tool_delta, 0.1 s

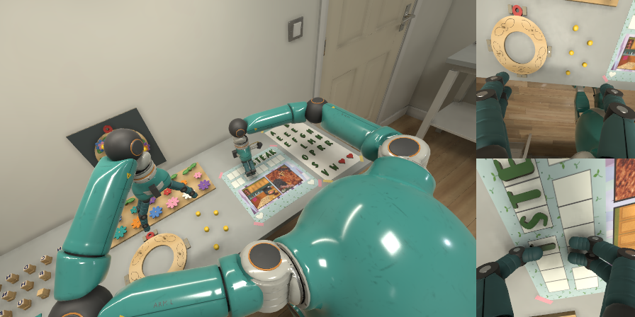R -79 714 659, 1 100 0, 35 0 -94, 32, tips 0 -25 128, 12 25 131, -12 23 130. L -274 482 332, 1 100 0, 83 -1 56, 126, tips 0 75 145, 12 -74 147, -12 -74 147. Base. Camera 717, -12 69 71, 99 17 0

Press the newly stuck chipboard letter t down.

R501501493499500500501t500499502i500500500m500500500 L500500500 B500500500
